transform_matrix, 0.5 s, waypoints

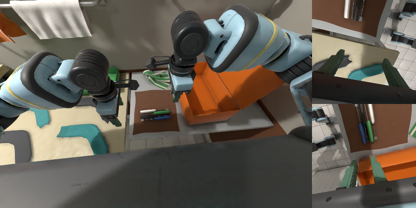R 414 -102 991, 0 -1 -100, 100 1 0, 30. L 386 119 940, 0 0 -100, -100 0 0, 84. Base. Head -6 57. Camera 179 -6 1307, 54 -5 -84, -10 -99 0
right matrix: -0.011 1.000 0.002 0.414 1.000 0.011 -0.013 -0.102 -0.013 0.001 -1.000 0.991; gripper: 0.030
left matrix: -0.001 -1.000 0.002 0.386 -1.000 0.001 -0.004 0.119 0.004 -0.002 -1.000 0.940; gripper: 0.084
base: 0.000 0.000 0.000
head: -0.101 0.999

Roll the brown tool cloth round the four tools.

right matrix: -0.011 1.000 0.001 0.377 1.000 0.011 -0.011 -0.103 -0.011 0.001 -1.000 0.896
left matrix: 0.006 -1.000 0.010 0.370 -1.000 -0.006 0.004 0.064 -0.004 -0.010 -1.000 0.881; gripper: 0.033
base: 0.000 0.000 -0.001
